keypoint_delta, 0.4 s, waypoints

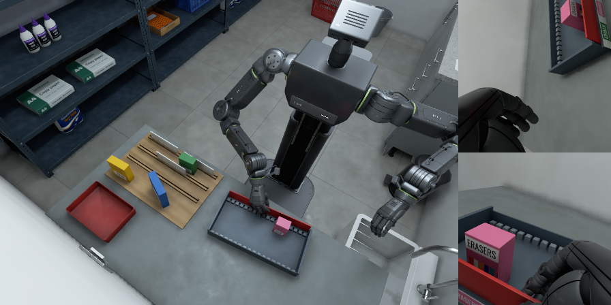R 219 1056 446, 46 86 -22, -33 -6 -94, 0, tips 13 31 104, 18 43 105, 4 43 105, -11 42 103, -23 41 91. L 587 906 325, 14 86 -48, 95 2 32, 65, tips 12 0 105, 18 -78 105, 3 -78 106, -10 -78 102, -23 -79 90. Base. Camera 1121, 5 83 56, 100 -6 0

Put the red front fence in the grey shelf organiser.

R499509498502501505499500497t499513495i499492497m499499500r501498499l500500500 L500500500504500502495500499t500501500i500500500m500500500r500500500l500500500
